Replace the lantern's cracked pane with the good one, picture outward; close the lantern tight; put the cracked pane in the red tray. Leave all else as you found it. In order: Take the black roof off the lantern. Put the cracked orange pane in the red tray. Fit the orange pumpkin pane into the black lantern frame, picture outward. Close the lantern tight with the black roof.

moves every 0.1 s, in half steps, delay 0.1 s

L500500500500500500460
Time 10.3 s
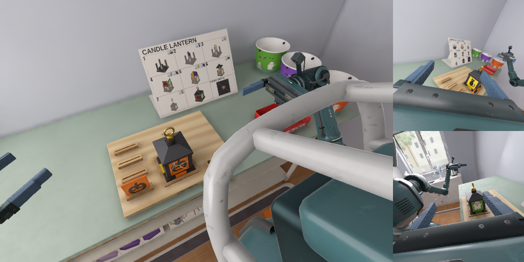C548 R538591356410507458458503591110e610642333 L409586309541508591591494459110e421644237

R496504500500500498500 L508502504498500500460
R488512500502500496500 L520506510496498502460
R474524499504500492500 L542516519492496504460
R458536499508500488500 L565524529486494506461
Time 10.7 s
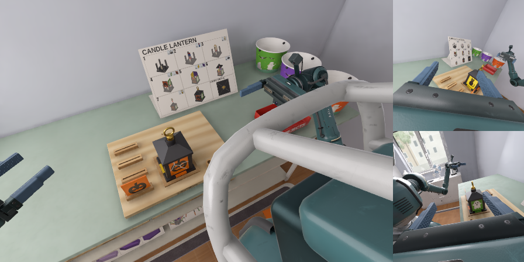C548 R535594356410511458458503591110e610642333 L413587311539511591592494461082e422646237

R444550497510500484500 L583528536482492506500e510512498
R436560497512500482500 L593532540480492508500e508508504
R432564500512500480500 L597532542480492508500e504502510
R430564500512500480500 L597534542480492508500e496494516
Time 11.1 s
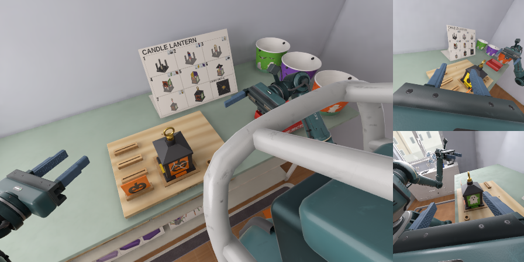C548 R522606355413526459458502591110e605642335 L432594319533526591594495468052e424647237

R430564500512500480500 L597534540480490508500e493488526
R430564500512500478500 L595532540480490508500e493482542
R430564498512500478500 L595532540480492508500e497476560
R430564500512500480500 L597534542478492508500e504476576
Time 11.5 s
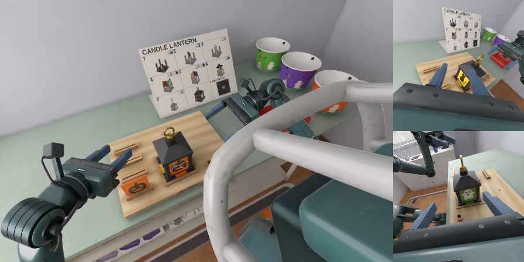C548 R507620355419543461457501590110e597641338 L453601328524541588597497475052e423644246

R436560499512500482500 L593532540478492508500e514476588
R444554499510500482500 L587528536480492508500
R456540499508500486500 L571524528486494506500
R472526501506502492500 L548516519490496504500
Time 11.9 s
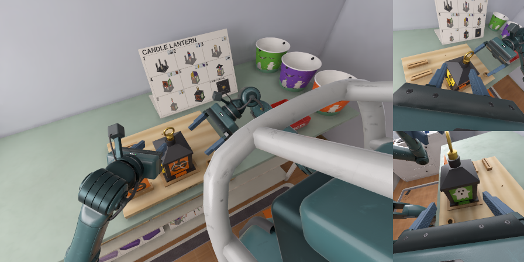C548 R495631355425555464457501590110e589640340 L471607335516554583598500481052e427639263

R486514500504502496500 L524508509494498502500
L510502504
hold
hold
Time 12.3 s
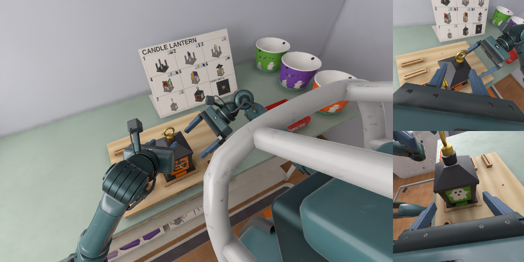C548 R493633355426557465457500590110e588640340 L474608336514556582598500482052e429638267

R492506498 L502506510
R484512494 L504514520
R478520490 L507520532
R474524487 L509524538
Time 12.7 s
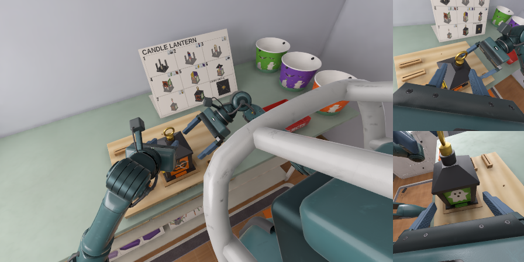C548 R490635354426557465457500590110e586641339 L475610340515556582598500482052e430639267

R470524487 L509526538
R470522487 L507524534
R476518489 L505520528
R484514492 L502516522500500500500
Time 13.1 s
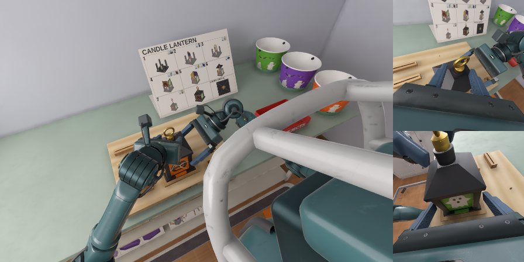C548 R484640351426557465457500590110e583643338 L477616348515556582598500482052e432641268

R490506494 L502508512
R496502498 L500502504
hold
R502500500500500500460 L500500500500500500460
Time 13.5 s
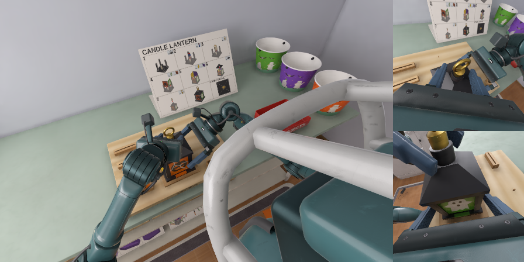C548 R483641350426557465457500590110e582643338 L477617349515556582598500482052e433641268

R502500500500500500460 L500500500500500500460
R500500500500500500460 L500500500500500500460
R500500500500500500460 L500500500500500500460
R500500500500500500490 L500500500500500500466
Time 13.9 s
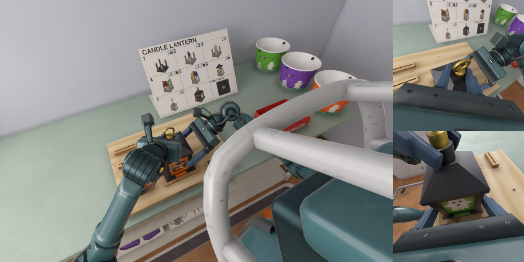C548 R483641350426557465457500590093e582643338 L477617349515556582598500482029e433641268

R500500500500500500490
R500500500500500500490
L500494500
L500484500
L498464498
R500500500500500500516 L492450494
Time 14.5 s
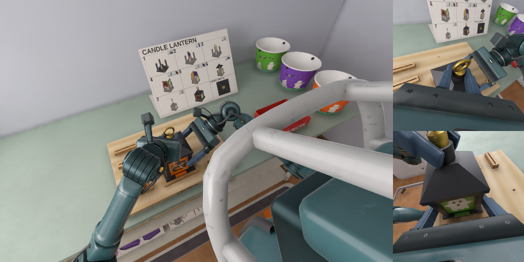C548 R483641350426557465457500590093e582643338 L477614349515556582598500482028e433639270

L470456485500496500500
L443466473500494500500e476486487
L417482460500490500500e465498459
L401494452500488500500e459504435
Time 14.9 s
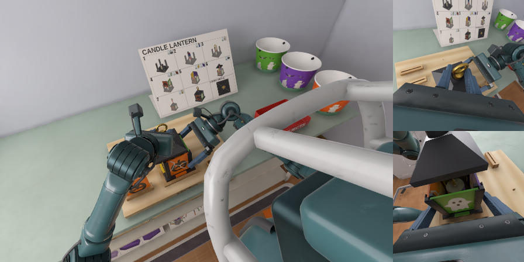C548 R483641350426557465457500590109e582644338 L468606345512556582599500485023e427636268

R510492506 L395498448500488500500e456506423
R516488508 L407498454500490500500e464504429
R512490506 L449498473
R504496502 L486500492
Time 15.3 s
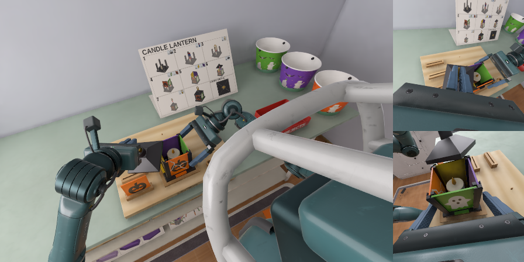C548 R485639351426557465457500590109e584643338 L448605335506556583600500493005e420637254

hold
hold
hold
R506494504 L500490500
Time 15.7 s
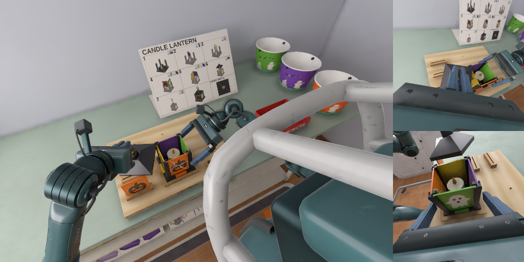C548 R486639352426557465457500590109e584643338 L448606335506556583600500493005e420637254

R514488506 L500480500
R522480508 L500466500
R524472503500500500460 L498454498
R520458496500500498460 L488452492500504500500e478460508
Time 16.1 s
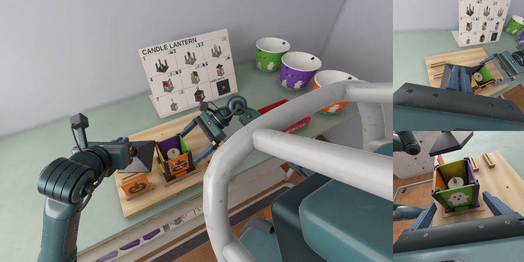C548 R489635353426557465457500590108e586641340 L448599335506556582600500493005e419632258

R512450486502500498460 L472456485500506500500e468460481
R504448478502500498460 L449472471502510500500
R495452470500500498460 L433488463502514500500
R481466462500498498460 L425500460500514500500
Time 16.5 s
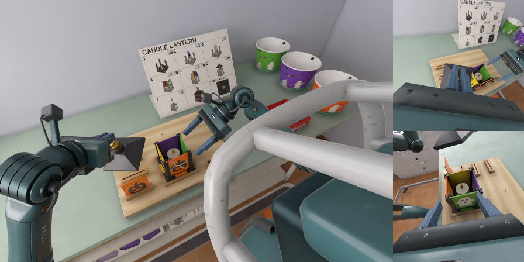C548 R491624349427559466458500591072e585637343 L438593330512556582599500486005e413627250

R469482459500498498460 L425498460500514500500
R463496459500500498460 L425498458500514500500
R461502461502500498468 L425498458500516500500e493502460
R469502469 L427500460500514500500e495502470
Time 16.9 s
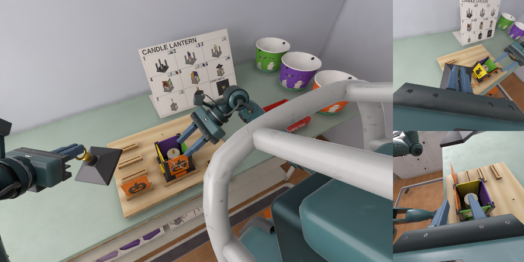C548 R483622340428560466457500590036e579636343 L422593321521556580597500475005e411627239

R480500480500500500500 L433500463500514500500
R490502490 L451500471500510502500e491486468
L470498483500506502500e489482464
L484498492e491486476
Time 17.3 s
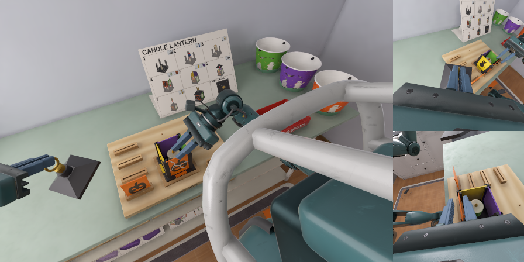C548 R480623337428560466457500590022e577636343 L411592315527556578594500467005e409625233

hold
L500500500
hold
hold
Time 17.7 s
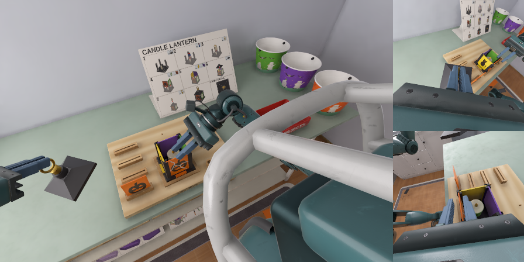C548 R480623337428560466457500590022e577636343 L410593314527556578594500467005e409625232

R498506500
R494516498
R490524496
R490528496
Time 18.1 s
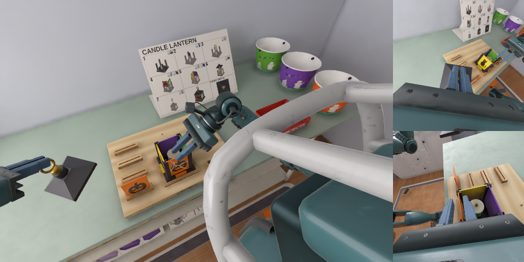C548 R479626337428560466457500590022e577638342 L410593314527556578594500467005e409625232

R492526498
R496520498
R496514498
R498512498
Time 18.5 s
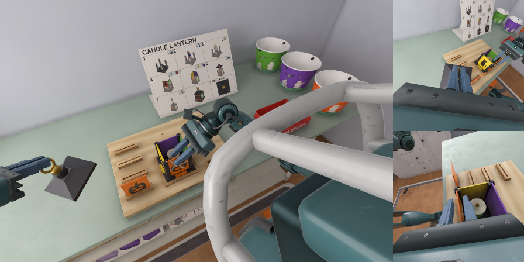C548 R478630337428560466457500590022e577640341 L410593314527556578594500467005e409625232

R500508500
R500504500
hold
R500500500500500500478
hold
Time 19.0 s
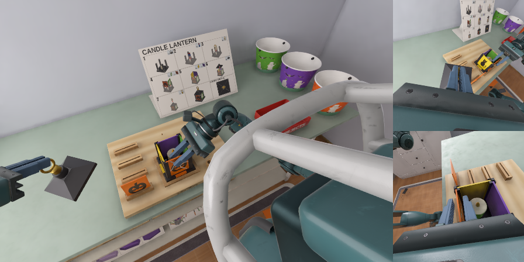C548 R478631336428560466457500590022e577640340 L410593314527556578594500467005e409625232

hold
hold
hold
hold
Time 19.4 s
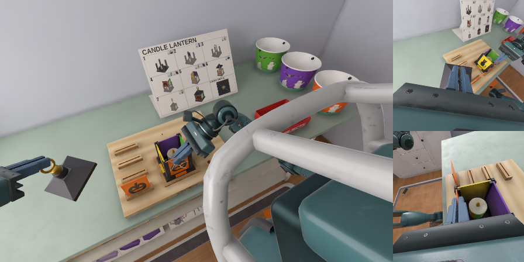C548 R478631336428560466457500590002e577640340 L410593314527556578594500467005e409625232

hold
R500490500
R500476500e488492504
R500454500e482482510
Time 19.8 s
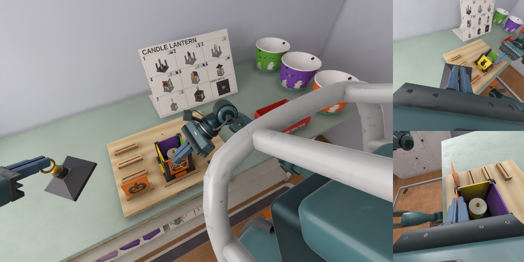C548 R478629337428560466457500590002e576639341 L410593314527556578594500467005e409625232

R500436500e478468518
R500420500e473454525
R502412500e471450525
R506416502502500500500
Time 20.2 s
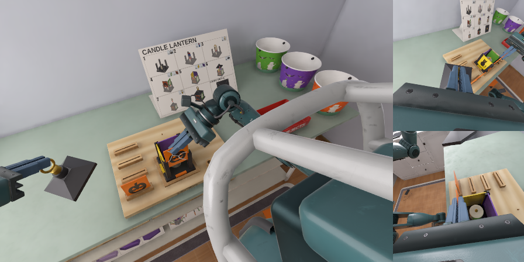C548 R478613337428560466457500590002e571631345 L410593314527556578594500467005e409625232

R516430508504500500500
R540458521508498500500
R563488533514494502500
R581508542518492504500
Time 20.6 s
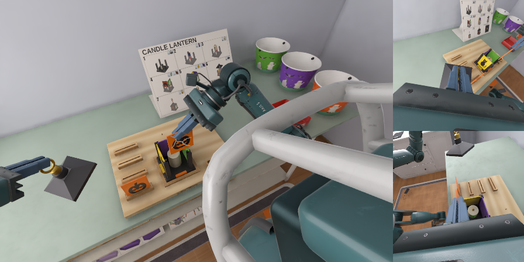C548 R486603341428562468456494589002e574625349 L410593314527556578594500467005e409625232

R591516548522492502500
R597520550524494501500e580512494
R595520550524492501500e578514488
R595522550524492501500
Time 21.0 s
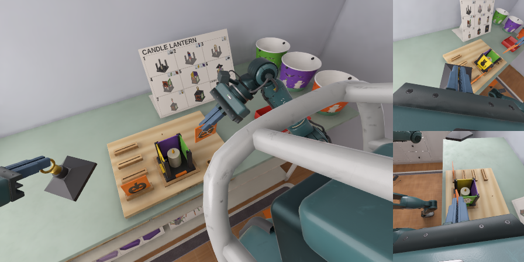C548 R506607351428565475451479585002e592627348 L410593314527556578594500467005e409625232

R595524552524492501500
R595526550526492501500
R593526550528490501500
R593526550528490501500e569506468
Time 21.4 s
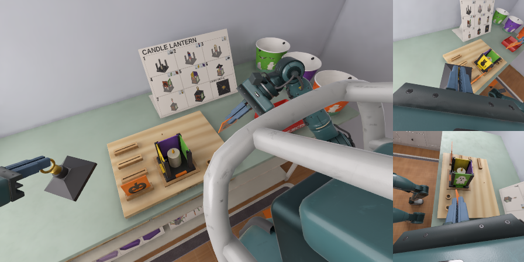C548 R526612361429568484446462575002e609629342 L410593314527556578594500467005e409625232

R593528552528492501500e565508465
R593528552530492501500
R591530550530490501500
R591530550532490503500
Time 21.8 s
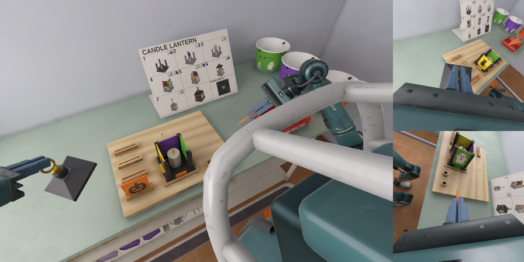C548 R547618372428570493442447562002e623630334 L410593314527556578594500467005e409625232

R591532552532490503500
R593534552534490501500e537510459
R591534550534490501500e527514463
R589536550534490501500e521514466
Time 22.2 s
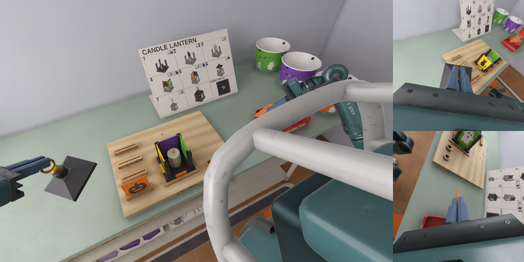C548 R567625382427568505440432542002e632632325 L410593314527556578594500467005e409625232

R589536550534490501500e517514470
R583534546534490503500
R571532540530490503500
R551524531522494502500
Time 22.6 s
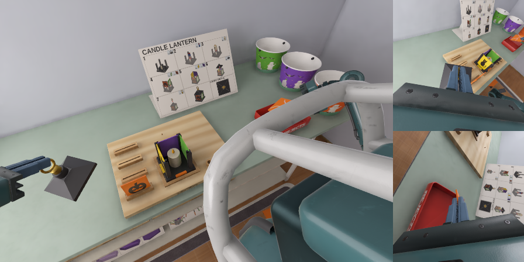C548 R584632392424564515439423520002e635635319 L410593314527556578594500467005e409625232

R532514519514496500500
R514506510
hold
R500500500
